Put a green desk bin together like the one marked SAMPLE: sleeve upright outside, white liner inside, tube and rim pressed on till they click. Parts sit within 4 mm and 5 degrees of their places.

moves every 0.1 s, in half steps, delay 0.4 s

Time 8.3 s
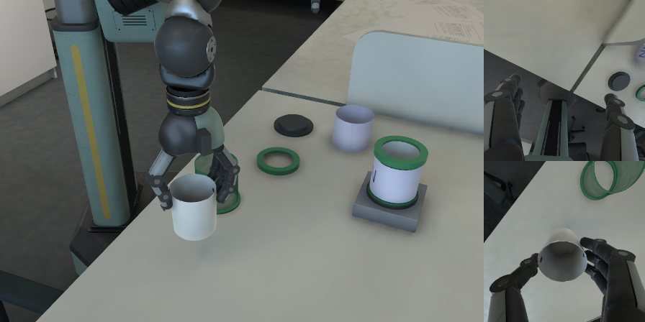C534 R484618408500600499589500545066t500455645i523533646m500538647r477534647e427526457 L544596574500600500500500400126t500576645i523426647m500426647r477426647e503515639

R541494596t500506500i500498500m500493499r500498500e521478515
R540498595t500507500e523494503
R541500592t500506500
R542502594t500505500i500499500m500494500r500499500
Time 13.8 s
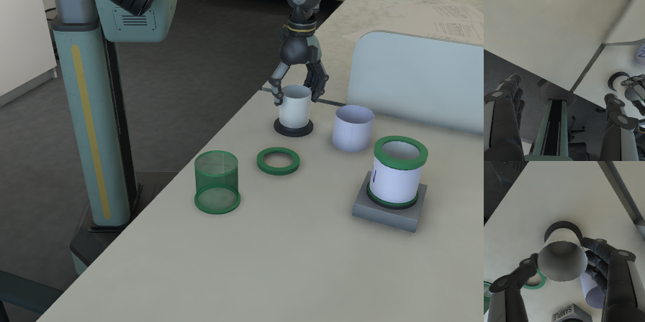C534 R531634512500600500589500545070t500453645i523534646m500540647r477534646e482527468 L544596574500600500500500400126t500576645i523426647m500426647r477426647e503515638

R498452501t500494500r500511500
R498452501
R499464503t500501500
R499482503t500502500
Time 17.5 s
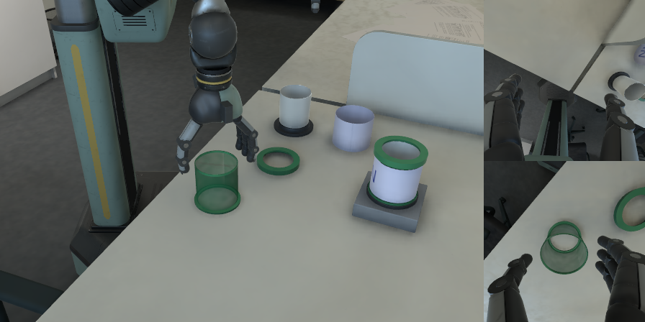C534 R488633444500600500589500545100t500441645i523557647m500558647r477557647e421530456 L544596574500600500500500400126t500576645i523426647m500426647r477426647e503515639

Rt500508500i500495500m500494500r500495500
Rt500509500m500495500r500497500
Rt500503501m500497500
Rt500515500i500492500m500490500r500492500
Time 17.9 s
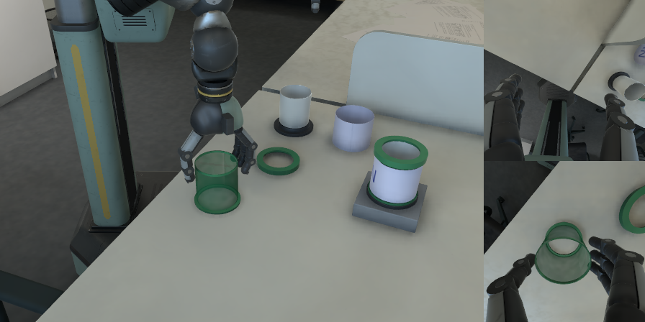C534 R488637443500600500589500545081t500447645i523544647m500546647r477544647e422532455 L544596574500600500500500400126t500576645i523426647m500426647r477426647e503515639

Rt500526497i500486498m500482498r500486498
Rt500530496i500485498m500480498r500485498
R499494503t500533494i500483497m500474496r500482497
R501470506
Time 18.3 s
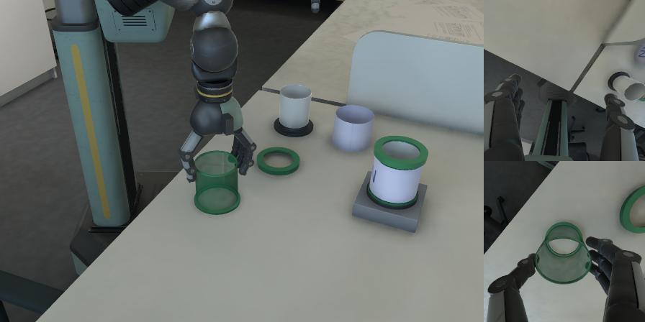C534 R488636443500600500589500545077t500450645i523541647m500545647r477541647e422532455 L544596574500600500500500400126t500576645i523426647m500426647r477426647e503515639

R505446513
R522442541
R540450567
R551458581
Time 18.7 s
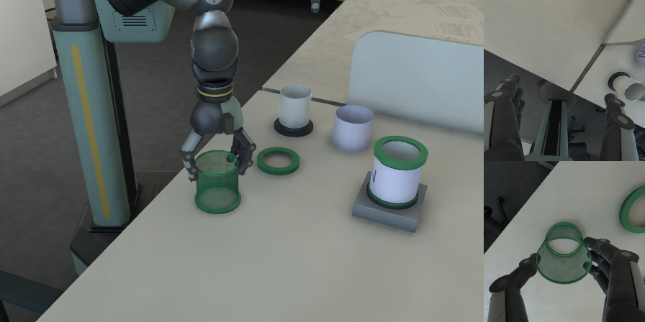C534 R489634444500600500589500545074t500452645i523538646m500544646r477538646e421531455 L544596574500600500500500400126t500576645i523426647m500426647r477426647e503515639

R554458587e554478505
R553460585e559460521
R552460588e562464521
R553460589e563472520
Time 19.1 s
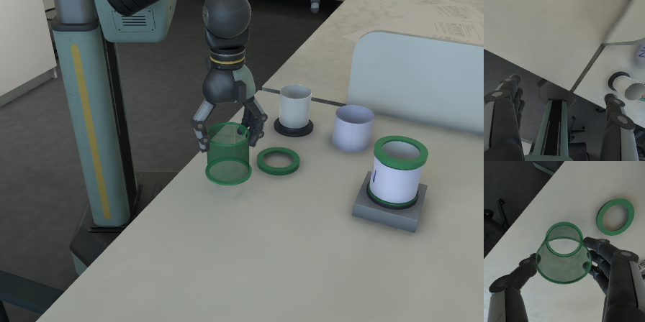C534 R497623456500600499589500545074t500452645i523538646m500544646r477538646e426528456 L544596574500600500500500400126t500576645i523426647m500426647r477426647e503515639

R554460587e566480517
R554464587
R554470587
R552478583
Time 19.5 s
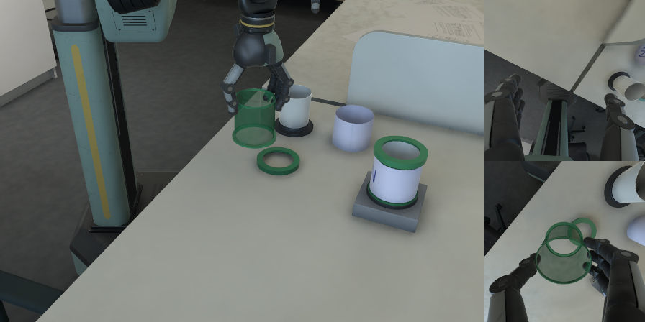C534 R509615474500600499589501545074t500452645i523538646m500544646r477538646e439520460 L544596574500600500500500400126t500576645i523426647m500426647r477426647e503515639

R545488576e565490527
R536494560e557506513
R526496543e544512504
R514496524e526508501
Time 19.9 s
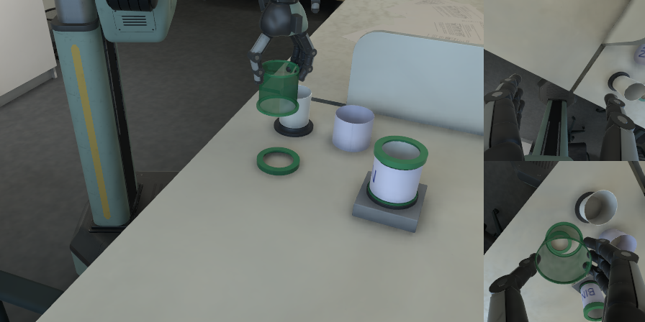C534 R522609492499600499589501545074t500452645i523538646m500544646r477538646e454514467 L544596574500600500500500400126t500576645i523426647m500426647r477426647e503515638

hold
R497498502
hold
hold
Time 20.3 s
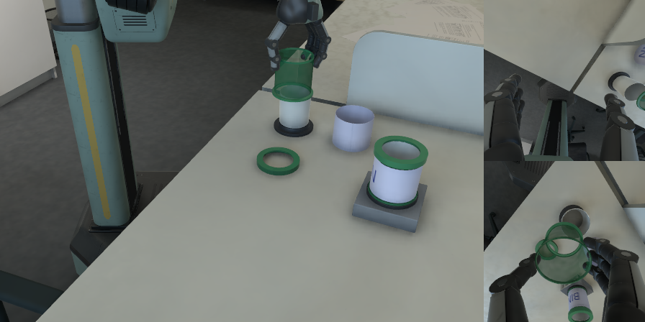C534 R529608502500600500589500545074t500452645i523538646m500544646r477538646e463516469 L544596574500600500500500400126t500576645i523426647m500426647r477426647e503515638

hold
R501500518
R505502532
R506502541e530504512
R507504543e534512506
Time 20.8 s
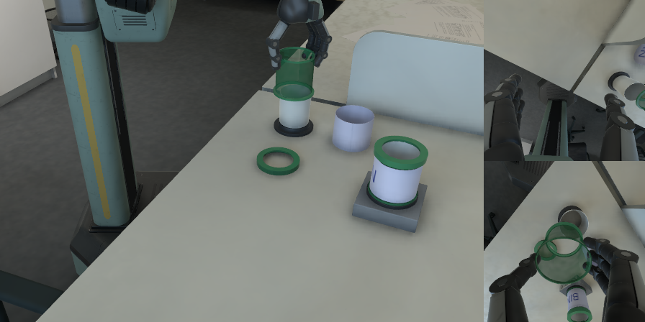C534 R528608502500600500589500545074t500452645i523538646m500544646r477538646e463516468 L544596574500600500500500400126t500576645i523426647m500426647r477426647e503515639

R503508533e528510504
R502510520
R499510510
R498510504
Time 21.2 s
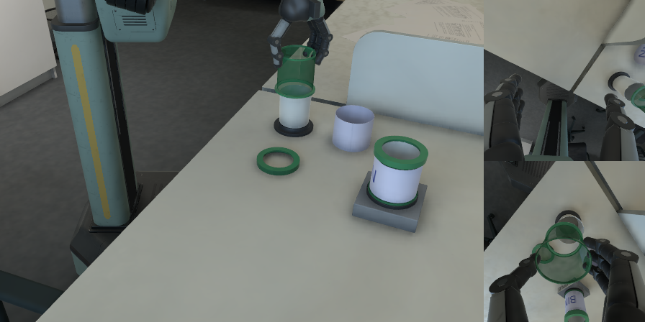C534 R530609509500600500589500545074t500452645i523538646m500544646r477538646e469516470 L544596574500600500500500400126t500576645i523426647m500426647r477426647e503515638

R498508501
R498508501
R497510502
R497512502
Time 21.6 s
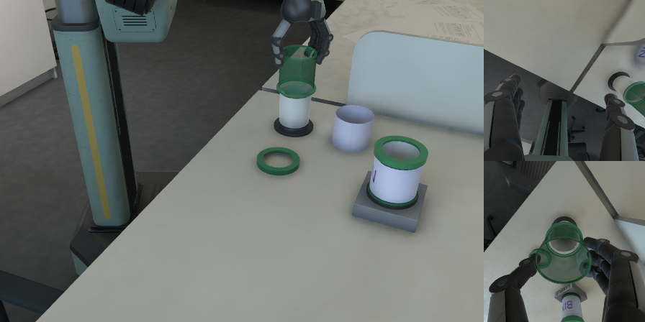C534 R531612512500600500589500545074t500452645i523538646m500544646r477538646e471517471 L544596574500600500500500400126t500576645i523426647m500426647r477426647e503515638

hold
R498500501
hold
hold
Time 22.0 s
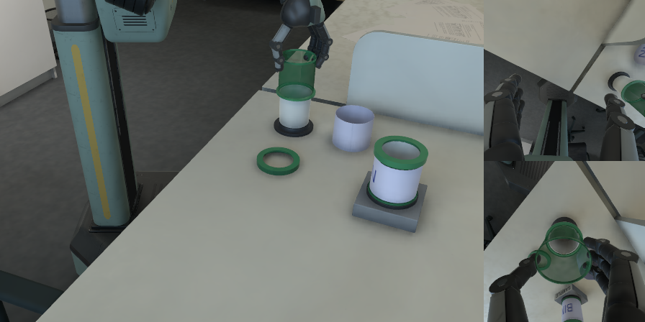C534 R531614512500600500589500545074t500452645i523538646m500544646r477538646e472518470 L544596574500600500500500400126t500576645i523426647m500426647r477426647e503515638

R497510502
R498524501
R498536501
R499540503
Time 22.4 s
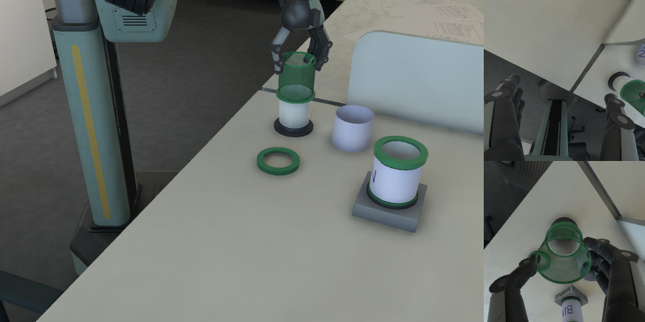C534 R531615512500600500589500545074t500452645i523538646m500544646r477538646e472518470 L544596574500600500500500400126t500576645i523426647m500426647r477426647e503515638

R497544502
R497544502
R498540501
R498534501
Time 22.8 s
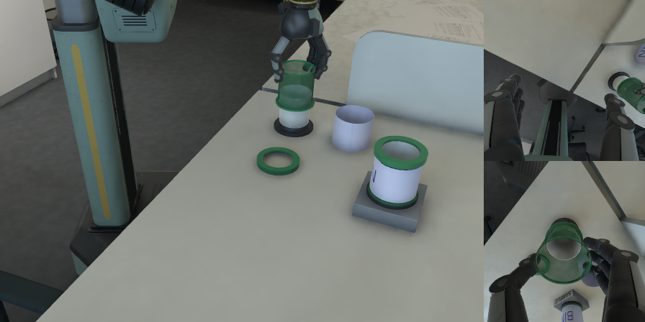C534 R531622512500600500589500545074t500452645i523538646m500544646r477538646e476521470 L544596574500600500500500400126t500576645i523426647m500426647r477426647e503515638

R497524502
R497518502
R497514502
R498512501
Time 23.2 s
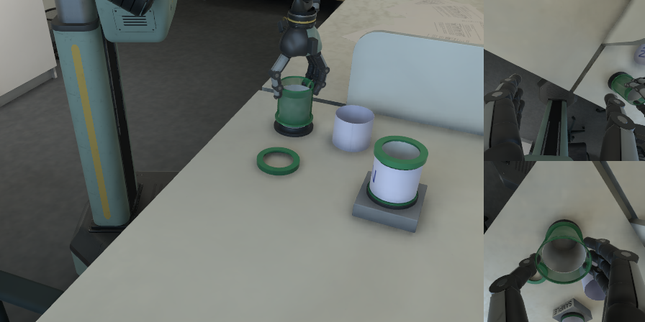C534 R531632512500600500589500545074t500452645i523538646m500544646r477538646e480524469 L544596574500600500500500400126t500576645i523426647m500426647r477426647e503515638

R498514501
R498518501
R498520501t500534494i500484498m500478498
R497522502
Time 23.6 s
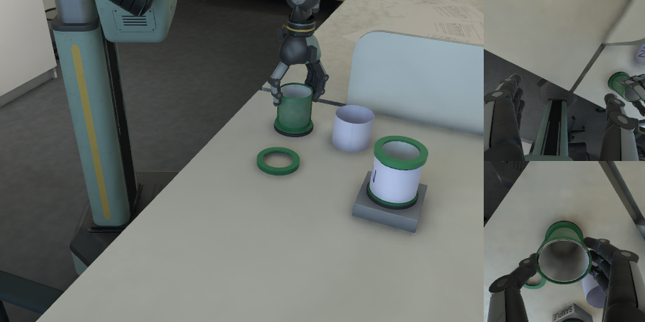C534 R531634512500600500589500545074t500452645i523537646m500544646r477537646e481526469 L544596574500600500500500400126t500576645i523426647m500426647r477426647e503515638

hold
hold
R496512500
R496504500
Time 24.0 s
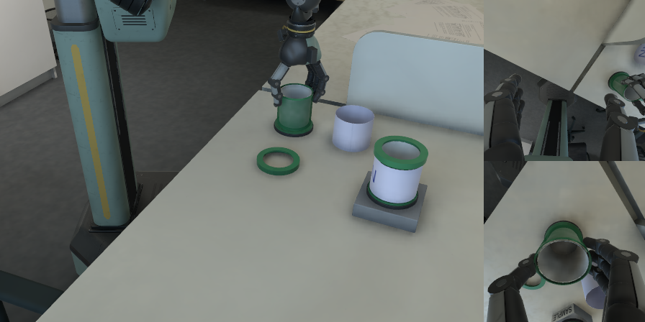C534 R531635512501600500589500545074t500452644i523537646m500543646r477537646e482526469 L544596574500600500500500400126t500576645i523426647m500426647r477426647e503515638

R496498500
R497492502
R497488502
R497486502
hold
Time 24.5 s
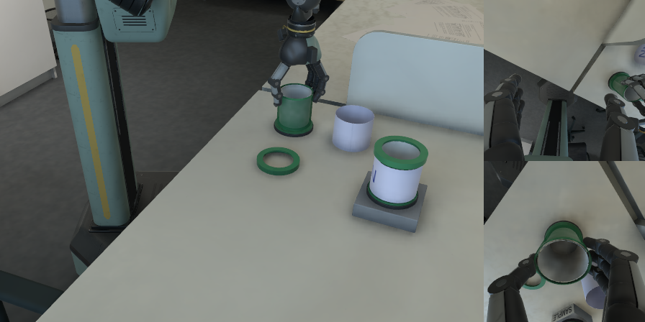C534 R531635512500600500589500545074t500452645i523537646m500544646r477537646e481526469 L544597574500600500500500400126t500576645i523426647m500426647r477426647e503516638

hold
hold
R499502503t500526497i500488498m500483498r500488498
R498508501t500509500i500496500m500494500r500496500
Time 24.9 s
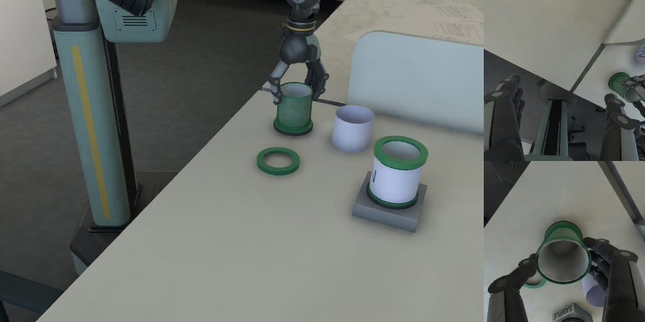C534 R531633512500600500589500545074t500452645i523537646m500544647r477537646e480525469 L544596574500600500500500400126t500576645i523426647m500426647r477426647e503515639

R498506501t500499500i500501500m500501500r500501500
hold
Ri500501500m500501500r500501500
Rt500500501i500501500m500501500r500501500
Rt500498500i500503500m500503500r500503500
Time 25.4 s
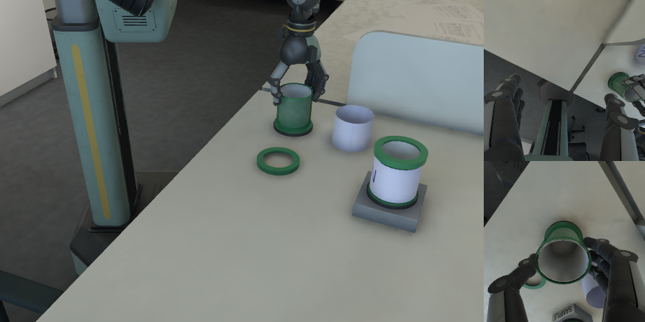C534 R531634512500600500589500545076t500451645i523537647m500544647r477537646e481526469 L544596574500600500500500400126t500576645i523426647m500426647r477426647e503515638

Rt500494500i500510500m500507500r500510500
Rt500490500i500516500m500509500r500515500
R497496502t500489500i500516500m500511500r500516500
R497486502i500512500m500509500r500512500
R498476501t500496500m500505500
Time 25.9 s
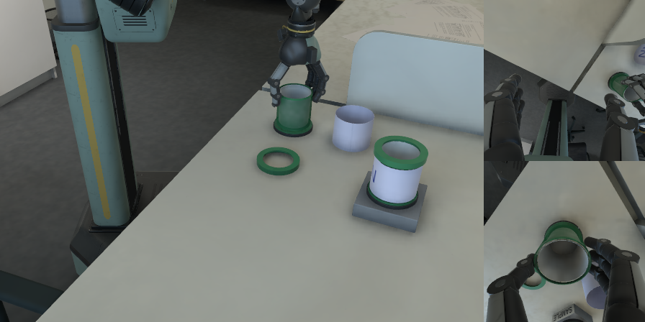C534 R531635512500600500589500545083t500447645i523542647m500548647r477542646e481526469 L544596574500600500500500400126t500576645i523426647m500426647r477426647e503515638

R499462503t500499500
R498452504t500501500
R498450501t500501500
R498456501t500501500
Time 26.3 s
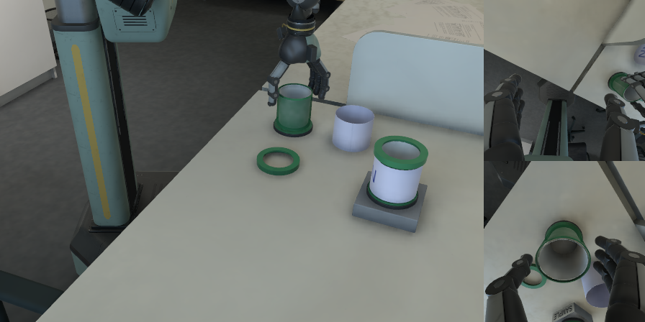C534 R531632512500600500589500545103t500438645i523558647m500559647r477558647e480525469 L544596574500600500500500400126t500576645i523426647m500426647r477426647e503515638

R498472501
hold
R499496503
hold
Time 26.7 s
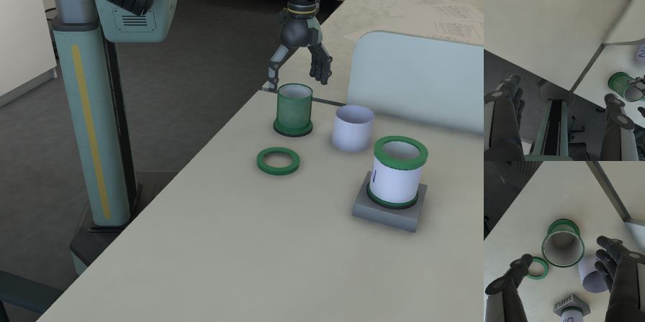C534 R531622512500600500589500545102t500439645i523559647m500559647r477558647e475521469 L544596574500600500500500400126t500576645i523426647m500426647r477426647e503515638

R500498500t500498500i500502500m500502500r500502500
R518500491t500495500i500506500m500505500r500506500
R540502481t500491500i500509500m500509500r500509500e525510506
R558504472t500490500i500510500m500510500r500510500e536524502
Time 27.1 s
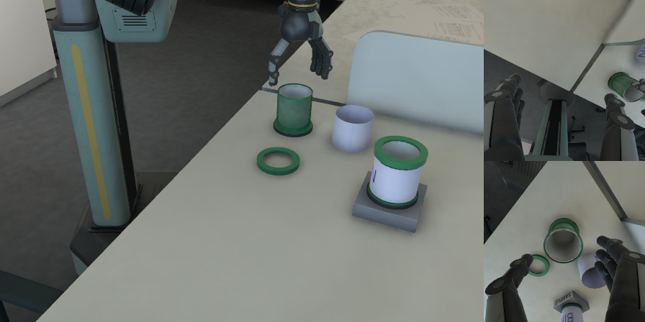C534 R531621512500600500589500545102t500439645i523559647m500559647r477558647e475520470 L544596574500600500500500400126t500576645i523426647m500426647r477426647e503515638

R568506466e541526506
R575510462e547530509
R576514464e551532511
R568518469e547528516
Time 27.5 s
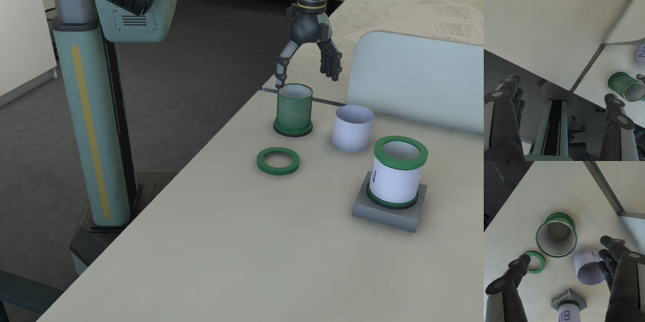C534 R539622508500600500589500545118t500432645i523567647m500567647r477567647e479522470 L544596574500600500500500400126t500576645i523426647m500426647r477426647e503515638

R555520472
R543518479
R531514486
R516506492
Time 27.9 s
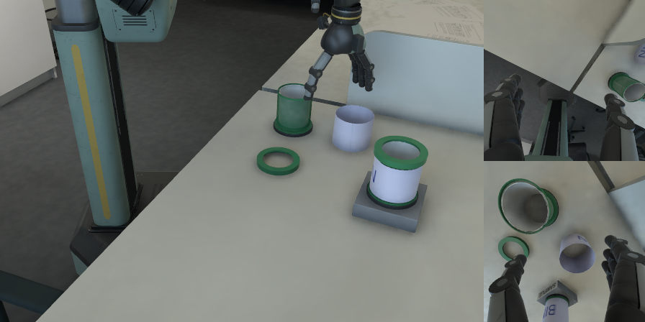C534 R555625500499600500589500545125t500428645i523571647m500571647r477570647e489529472 L544596574500600500500500400126t500576645i523426647m500426647r477426647e503515639

hold
hold
hold
hold
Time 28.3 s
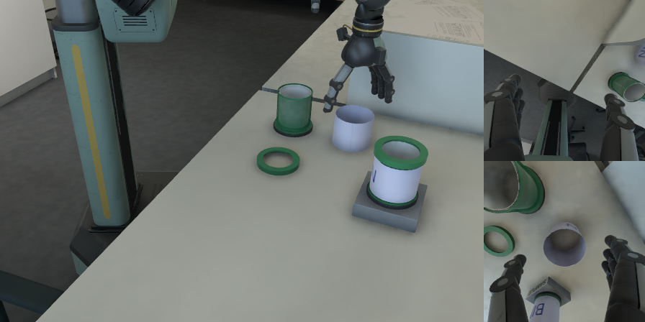C534 R562629496500600500589500545126t500428645i523571647m500571647r477570647e494531475 L544596574500600500500500400126t500576645i523426647m500426647r477426647e503515639

hold
R498516501t500504500i500497500m500497500r500497500
R497532502t500508500i500494500m500494500r500493500
R497540502t500510500i500491500m500491500r500490500
R499538503t500510500i500490500m500490500r500489500
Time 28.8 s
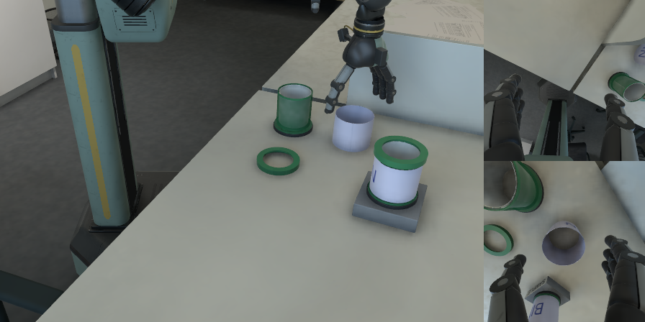C534 R562629496500600500589500545126t500428645i523571647m500571647r477570647e494531475 L544596574500600500500500400126t500576645i523426647m500426647r477426647e503515639

R498530501t500508500i500489500m500489500r500489500
R497520502t500507500i500490500m500489500r500489500
R497510502t500506500i500489500m500489500r500489500
Rt500506500i500490500m500490500r500496500
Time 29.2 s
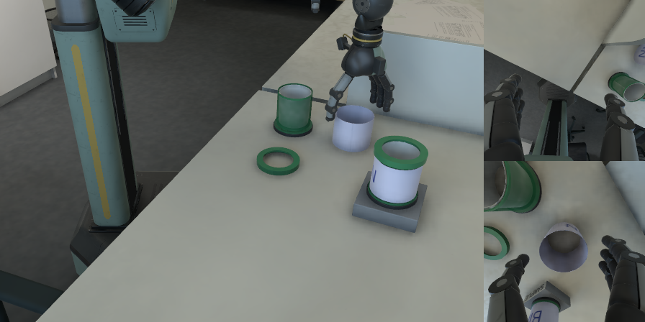C534 R562636496500600500589500545110t500436645i523563647m500563647r477562647e496535474 L544596574500600500500500400126t500576645i523426647m500426647r477426647e503515639

Rt500507500i500496500m500496500r500496500
Rt500508500i500497500m500497500r500497500
Rt500499500m500499500r500498500
Rt500501500i500498500m500497500r500498500
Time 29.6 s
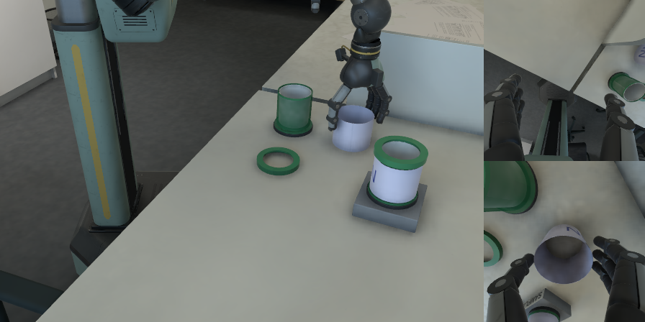C534 R562640496500600500589500545089t500444645i523550647m500550647r477549647e497536474 L544596574500600500500500400126t500576645i523426647m500426647r477426647e503515639

Rt500504501i500496500m500494500r500497500
Rt500506500m500495500r500496500
R498494501t500510500i500493500m500492500r500493500
R497470502i500494499m500491499
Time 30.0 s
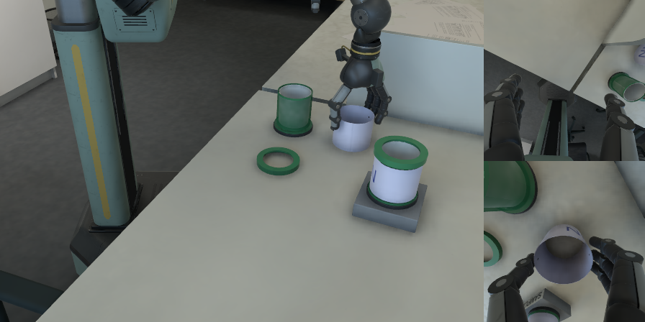C534 R562640496500600500589500545083t500447645i523546647m500547647r477546647e497536474 L544596574500600500500500400126t500576645i523426647m500426647r477426647e503515639

R493442504i500495499m500490499r500495499
R480418510t500509499m500489499
R467406515t500507500i500498500m500492500r500497500
R452406521t500505500i500499500m500494500r500499500
R443416525t500504500i500500501
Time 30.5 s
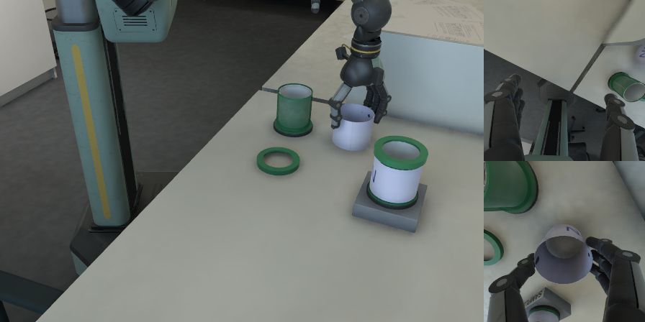C534 R562636496500600500589500545080t500449645i523541647m500546647r477542647e495533474 L544596574500600500500500400126t500576645i523426647m500426647r477426647e503515639

R432442527t500503500m500495500r500499500
R425470531t500502500r500501500
R435488527t500502500i500500499
R451496520t500502500
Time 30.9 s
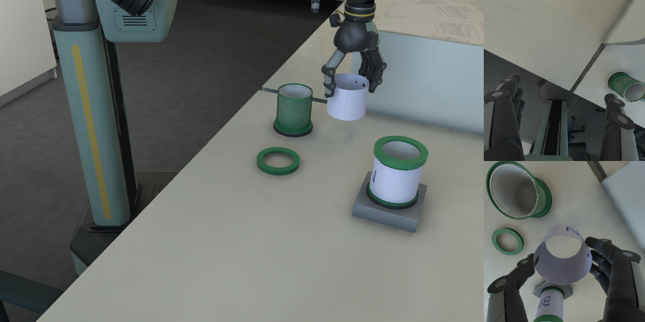C534 R554617499501600500589499545079t500449645i523541647m500546647r477541646e484524473 L544596574500600500500500400126t500576645i523426647m500426647r477426647e503515639

R472498512m500496500
Rt500502500
hold
hold
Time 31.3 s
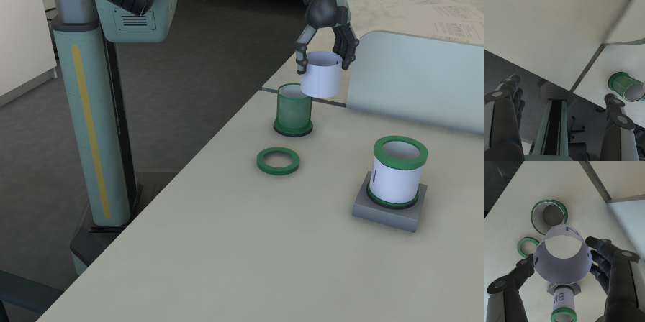C534 R540611505501600500589499545081t500448645i523541647m500546647r477542646e476522468 L544596574500600500500500400126t500576645i523426647m500426647r477426647e503515638

R486500511
R473504521t500502500
R469504526
R467504527
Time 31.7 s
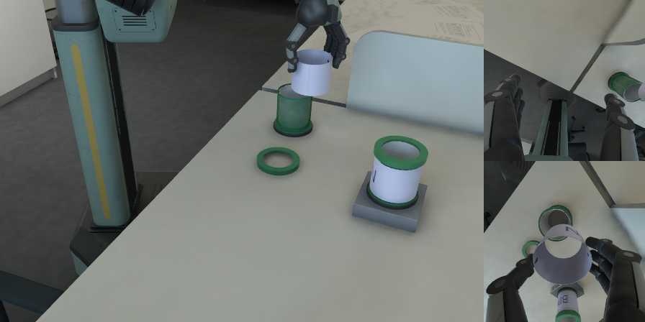C534 R538611506500600500589500545081t500447645i523541646m500546647r477542646e475522468 L544596574500600500500500400126t500576645i523426647m500426647r477426647e503515638

R475508520499500498500
R484512512
R492512507
R498510504
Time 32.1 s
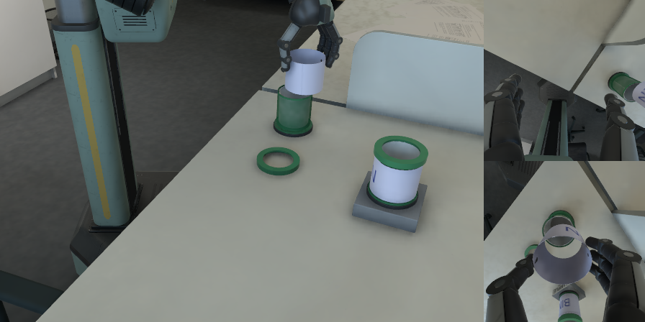C534 R533612510500600500589500545081t500447645i523541646m500546647r477542646e474522467 L544596574500600500500500400126t500576645i523426647m500426647r477426647e503515638

R498510501
R497508502
R497510502
R498512501e511510498
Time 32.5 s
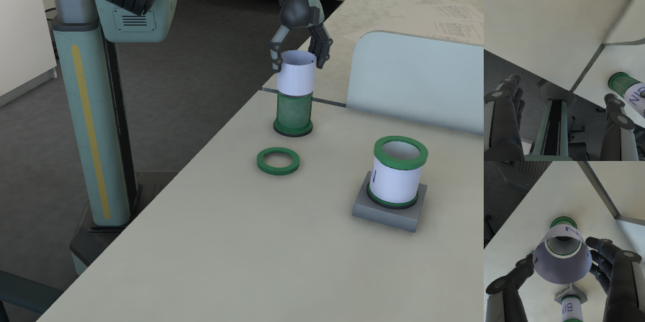C534 R531614512501600499589499545081t500447645i523541646m500546647r477542646e474523467 L544596574500600500500500400126t500576645i523426647m500426647r477426647e503515638

Re509508499
hold
hold
R497498502
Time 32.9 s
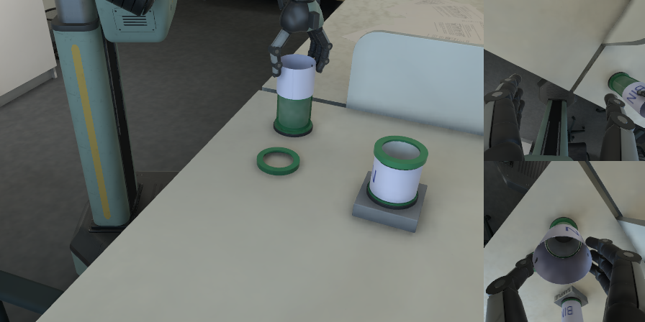C534 R531617512501600499589500545081t500447645i523541646m500546647r477542646e475524466 L544596574500600500500500400126t500576645i523426647m500426647r477426647e503515638

R497502502
R498516501
R498532501
R499544503
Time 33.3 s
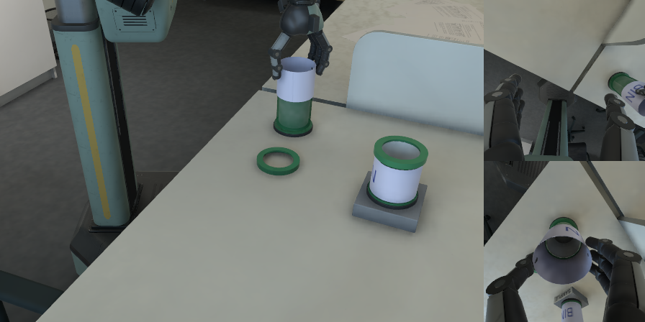C534 R531618512501600499589500545081t500447645i523541646m500546647r477542646e475525466 L544596574500600500500500400126t500576645i523426647m500426647r477426647e503515638

R499552503
R497552502
R497550502
R497540502
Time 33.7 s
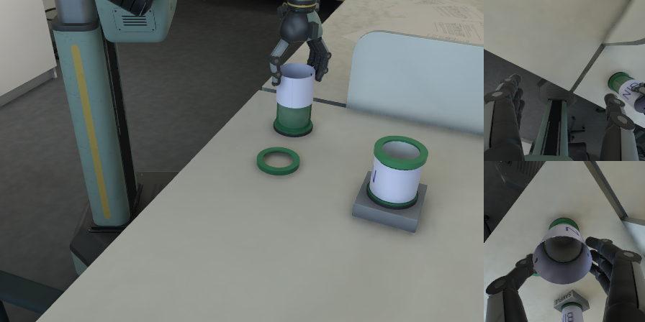C534 R531625512501600499589500545081t500447645i523541646m500546647r477542646e478527466 L544596574500600500500500400126t500576645i523426647m500426647r477426647e503515638

R497528502
R498512501
hold
hold
